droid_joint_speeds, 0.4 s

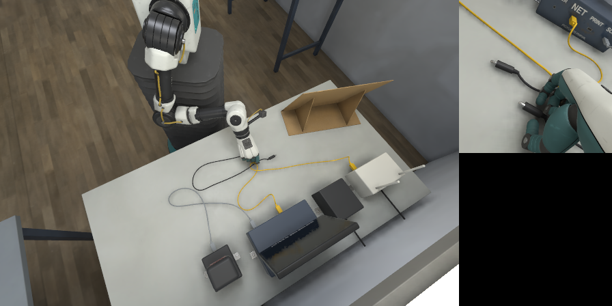R joints -14 13 120 -19 -82 71, 347 -356 796, 14 7 -99, 46 -89 0, 13, tips 17 27 106, 17 67 108, 6 44 74, -10 40 66, -21 39 60. Torso joints 342. Base. Camera 277 -728 1682, -4 39 -92, 99 12 1

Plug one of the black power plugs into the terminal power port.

[0.00, -0.01, -0.01, -0.01, 0.01, 0.00, 0.92, 0.001, 0.014, -0.002, 0.001, -0.012, -0.001, 0.000, 0.000, 0.000, 0.000, 0.000, 0.000, 0.000, 0.000, 0.000, 0.000, 0.000, 0.000, 0.000]
